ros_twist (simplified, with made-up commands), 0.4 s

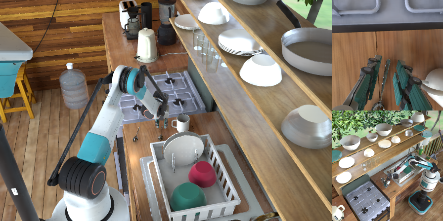R 681 -422 43, 30 -9 -95, -28 -96 0, 32. Camera -783 -115 1334, 76 -17 -62, -22 -98 0

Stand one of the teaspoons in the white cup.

twist: {linear: {x: 0.001, y: -0.002, z: -0.019}, angular: {x: 0.00, y: 0.00, z: 0.00}}
gripper: {position: 0.032}
